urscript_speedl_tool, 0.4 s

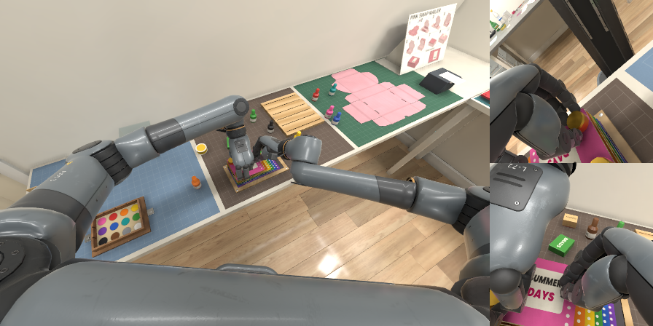R 41 556 399, -43 90 -4, -28 -9 96, 0, tips 16 41 123, 24 52 124, 6 49 123, -13 41 61. L -19 559 339, 2 100 -3, -35 3 93, 15, tips 13 -32 122, 25 -67 125, 6 -60 123, -14 -43 57. Base. Head 4 56. Camera 640, 0 83 56, 100 0 0

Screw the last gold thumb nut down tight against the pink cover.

speedl(in_tool([0.000, 0.000, 0.000, 0.00, 0.00, 0.00]), a=5) # right
rq_move(255) # right
set_thumb([0.000, 0.000, 0.000]) # right
set_index([0.000, 0.000, 0.000]) # right
set_middle([0.000, 0.000, 0.000]) # right
set_ring([0.000, 0.000, 0.000]) # right
speedl(in_tool([0.000, 0.001, 0.001, 0.01, 0.03, 0.61]), a=5) # left
rq_move(255) # left
set_thumb([0.006, -0.006, -0.003]) # left
set_index([-0.003, 0.011, -0.005]) # left
set_middle([0.000, 0.000, 0.005]) # left
set_ring([0.000, 0.000, 0.000]) # left
set_base([0.000, 0.000, -0.003])
set_head([0.00, 0.00])
